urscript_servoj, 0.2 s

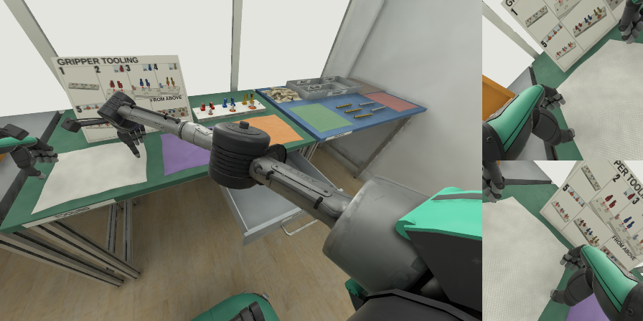R joints 88 -12 -74 31 47 -59 38, 701 87 867, 0 -1 -100, 99 15 0, 54, tips 15 12 124, 21 82 125, 4 81 125, -12 82 122, -28 84 109. L joints 62 33 -27 65 44 -70 -1, 695 323 868, 0 0 -100, -99 13 0, 54, tips 15 -13 124, 21 -81 126, 4 -82 125, -12 -82 121, -28 -83 109. Torso joints 209. Base. Head -26 35. Camera 151 -38 1261, 63 -36 -69, -43 -90 7
servoj([1.5387, -0.2007, -1.2981, 0.5385, 0.8126, -1.0333, 0.6676]) # right
rq_move(112) # right
set_thumb([0.015, 0.012, 0.124]) # right
set_index([0.021, 0.082, 0.125]) # right
set_middle([0.004, 0.081, 0.125]) # right
set_ring([-0.012, 0.082, 0.122]) # right
set_little([-0.028, 0.084, 0.109]) # right
servoj([1.0837, 0.5797, -0.4772, 1.1307, 0.7657, -1.2149, -0.0087]) # left
rq_move(112) # left
set_thumb([0.015, -0.013, 0.124]) # left
set_index([0.021, -0.081, 0.126]) # left
set_middle([0.004, -0.082, 0.125]) # left
set_ring([-0.012, -0.082, 0.121]) # left
set_little([-0.028, -0.083, 0.109]) # left
set_torso([0.209])
set_base([0.000, 0.000, 0.0000])
set_head([-0.4517, 0.6193])

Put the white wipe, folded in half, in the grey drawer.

servoj([1.5455, -0.2051, -1.3737, 0.5250, 0.8701, -1.0021, 0.6882]) # right
rq_move(111) # right
set_index([0.021, 0.081, 0.125]) # right
set_little([-0.028, 0.084, 0.110]) # right
servoj([1.0698, 0.5753, -0.4785, 1.1202, 0.7627, -1.1933, -0.0135]) # left
set_thumb([0.015, -0.012, 0.124]) # left
